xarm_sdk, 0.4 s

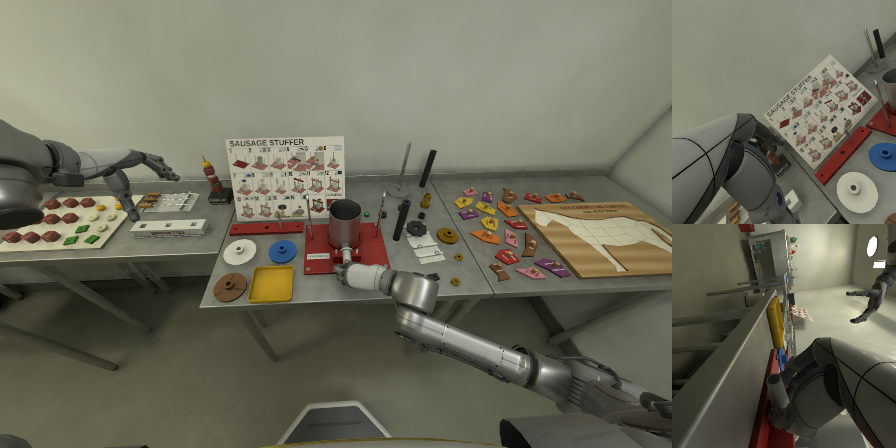R 511 -62 38, 74 17 -65, 0 97 25, 17, tips 16 33 134, 26 66 135, 7 67 135, -11 47 61. L 555 380 314, 17 -5 -98, -95 25 -17, 104, tips 9 10 133, 25 -112 135, 6 -113 135, -11 -113 131. Base. Head -3 46. Camera 134 -3 638, 69 -4 -72, -5 -100 0
right.set_servo_cartesian([511.2, -62.2, 38.1, 159.5, 45.7, 165.2])
right.set_gripper_position(139)
right.move_thumb(15.7, 33.0, 134.3)
right.move_index(26.1, 65.6, 135.0)
right.move_middle(6.7, 66.9, 135.3)
right.move_ring(-11.2, 46.7, 60.6)
left.set_servo_cartesian([555.4, 379.8, 314.4, -169.9, -0.1, -105.0])
left.set_gripper_position(850)
left.move_thumb(8.8, 9.9, 133.1)
left.move_index(24.9, -112.4, 134.9)
left.move_middle(6.5, -112.6, 135.3)
left.move_ring(-11.3, -113.2, 131.3)
base.move(0.0, 0.0, 0.0)
head.move(-3.1, 46.0)

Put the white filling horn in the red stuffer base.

right.set_servo_cartesian([511.2, -62.2, 38.0, 159.4, 45.6, 165.2])
right.set_gripper_position(158)
right.move_thumb(15.6, 31.9, 134.3)
right.move_index(26.1, 66.8, 135.1)
right.move_middle(6.7, 68.0, 135.4)
right.move_ring(-11.2, 46.0, 60.6)
left.set_servo_cartesian([555.4, 379.6, 314.4, -170.0, 0.0, -105.0])
base.move(0.1, 0.1, 0.0)
